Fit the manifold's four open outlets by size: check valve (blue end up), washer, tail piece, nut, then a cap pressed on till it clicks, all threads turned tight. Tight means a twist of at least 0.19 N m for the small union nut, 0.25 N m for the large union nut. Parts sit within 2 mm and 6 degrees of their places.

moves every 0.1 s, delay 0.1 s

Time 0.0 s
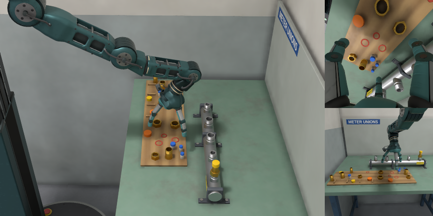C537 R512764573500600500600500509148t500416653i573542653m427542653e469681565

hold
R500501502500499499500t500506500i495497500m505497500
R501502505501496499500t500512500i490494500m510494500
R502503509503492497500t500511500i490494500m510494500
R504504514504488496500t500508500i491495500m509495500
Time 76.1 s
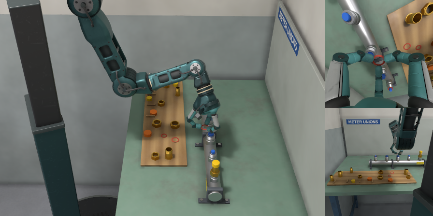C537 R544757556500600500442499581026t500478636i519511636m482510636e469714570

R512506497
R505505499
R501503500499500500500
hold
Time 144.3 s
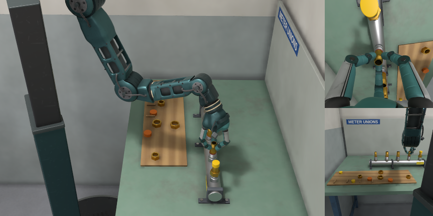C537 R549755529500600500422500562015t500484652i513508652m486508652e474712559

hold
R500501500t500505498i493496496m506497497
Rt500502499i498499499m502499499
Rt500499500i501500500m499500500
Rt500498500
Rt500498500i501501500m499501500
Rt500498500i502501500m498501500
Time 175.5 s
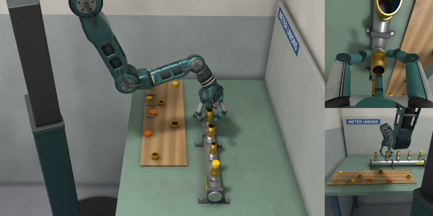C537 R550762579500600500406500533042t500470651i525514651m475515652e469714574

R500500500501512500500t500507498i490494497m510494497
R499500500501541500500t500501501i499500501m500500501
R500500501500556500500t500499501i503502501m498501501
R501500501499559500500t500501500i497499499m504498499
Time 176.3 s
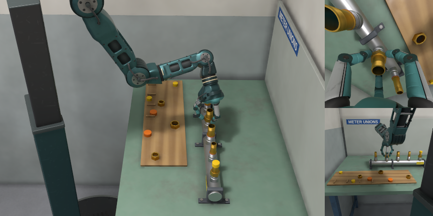C537 R550762580500600500466500594038t500472652i523513652m477513652e480709579

R500499499500455500500t500497501i502501501m497502501
R499500500500445500500t500496500i502501500
R499500500500442500500t500497500i503502500m496502500
R500500500500444500500t500504500i497498500m503498500
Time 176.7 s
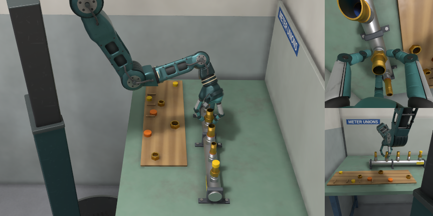C537 R550762580500600500426500567043t500469653i525515653m475515653e474712577

R501500500500459499500m505497500
R501500499500476499500t500505500i495497500
R500500499500489499500t500505500i500500499m501500500
Rt500505500
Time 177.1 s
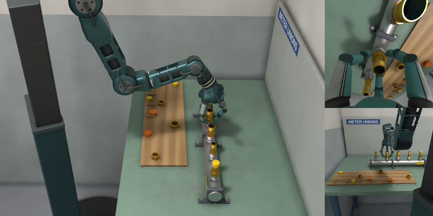C537 R550762580500600500401500514038t500473653i524514653m476514653e468714573

Rt500501499i496498499m504498498
Rt500504498i492495498m509495497
Rm509495497
Rt500505498i493496498m509495497
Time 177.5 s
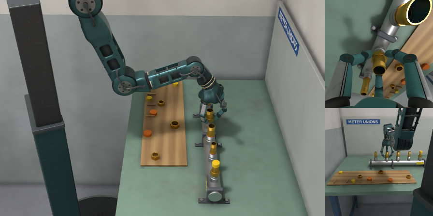C537 R550762579501600500401501510036t500474652i523513652m477513653e468715573

R500500500500513501500t500507498i491495497m511494496
R499501500500535501500t500507497
R499501500500552500500i491495496
R500500501500558500500t500508497i490495496m511493495
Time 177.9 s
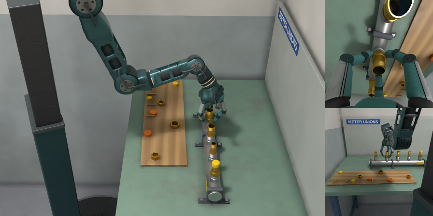C537 R550762579500600500409500541034t500475652i522513652m477513653e469714574

R500500501500559500500t500509497i490494496m512492495
R500500501500559500500t500510496i488493495m513492494
R501500500500537500500t500505499i494497498m507496498
R501500500500498500500t500499500i500500501m500500501
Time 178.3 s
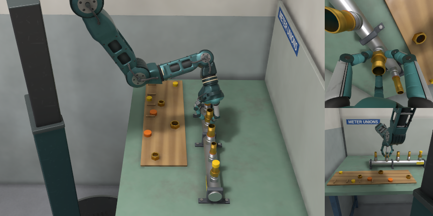C537 R550762579500600500467500595034t500475652i522513652m478513653e479709579

R500500500500465500500i501500500m499501500
R500500500500448500500t500498500i501500500m498501500
R500499500500442500500t500497500i502501499m497502499
R500499500500441499500t500497500i503502500m497502500
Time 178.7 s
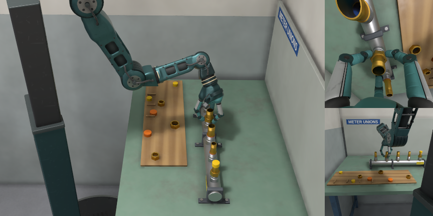C537 R550762580499600500426499567038t500473652i523513653m476514653e475712577

R500500500500451499500t500501500i499500500m505497500
R501500499500468499500t500501500i499500500m505497500
R501500499500496500500m505497500
R499501499500528500500t500502499i498499499m503498498
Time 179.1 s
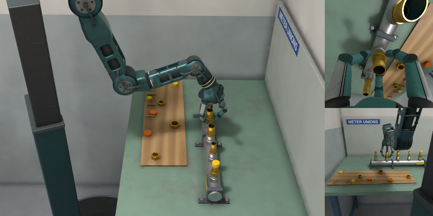C537 R550762580500600500401500515038t500472652i524514653m477513653e468714573

R499501500500550500500t500506498i493496497m508495496
R501500500500558500500t500509497i488493495m512493494
R501500500500559500500t500510496m513492494
R501499500499559500500t500509497
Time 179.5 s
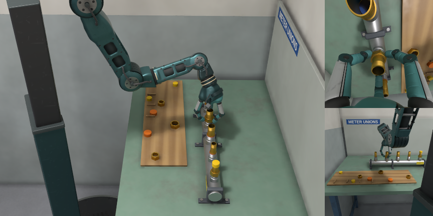C537 R550762580500600501425499567035t500473652i522513652m478513652e473712576

R501499499499537500500t500504499i495497498m506496498
R501499499499498500500t500499500i501500500m500500501
R500499499500465500500t500498500m499501500
R499500499501448500500t500497500i501501500m498501500
